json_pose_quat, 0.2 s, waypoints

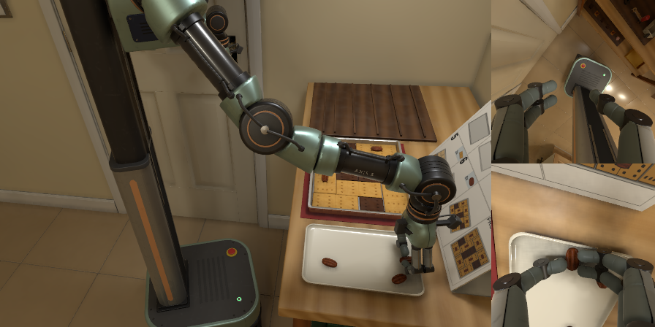R 513 -513 9, 0 0 -100, -6 -100 0, 12, tips 0 -16 129, 12 14 130, -12 13 131. L 199 244 97, 0 0 -100, 34 -94 0, 45, tips 0 32 145, 12 -30 146, -12 -30 146. Base. Camera 124 -991 728, 8 78 -62, 99 -15 -6
{"right": {"position": [0.513, -0.513, 0.009], "rotation": [0.002, 1.000, -0.029, 0.001], "gripper": 0.012, "thumb": [0.000, -0.016, 0.129], "index": [0.012, 0.014, 0.130], "middle": [-0.012, 0.013, 0.131]}, "left": {"position": [0.199, 0.244, 0.097], "rotation": [0.001, -0.985, -0.174, -0.002], "gripper": 0.045, "thumb": [0.000, 0.032, 0.145], "index": [0.012, -0.030, 0.146], "middle": [-0.012, -0.030, 0.146]}, "base": [0.000, 0.000, 0.000]}

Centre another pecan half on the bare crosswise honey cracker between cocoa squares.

{"right": {"position": [0.513, -0.512, 0.018], "rotation": [0.002, 1.000, -0.029, 0.000], "gripper": 0.009, "thumb": [0.000, -0.014, 0.128], "index": [0.012, 0.012, 0.130], "middle": [-0.012, 0.011, 0.130]}, "left": {"position": [0.200, 0.244, 0.097], "rotation": [0.002, -0.985, -0.174, -0.001], "gripper": 0.046, "index": [0.012, -0.031, 0.146], "middle": [-0.012, -0.031, 0.146]}}
